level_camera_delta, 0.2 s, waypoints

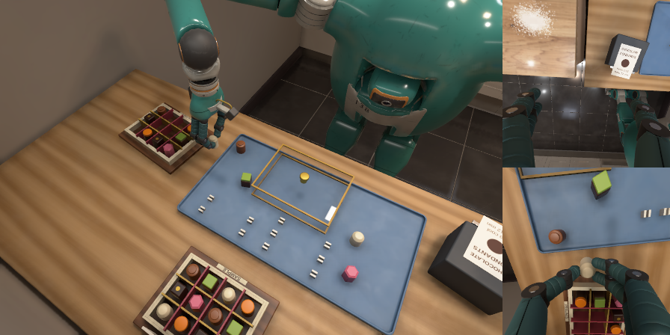R -101 540 503, -1 100 0, -57 0 -82, 15, tips 0 -16 145, 12 16 146, -12 16 146. L 602 319 189, 0 100 0, -85 0 52, 126, tips 0 75 145, 12 -74 147, -12 -74 147. Base. Camera 614, -1 80 60, 100 1 0

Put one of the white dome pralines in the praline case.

R466490533500500500486t500508497i500494498m500494498 L500500500 B500500500
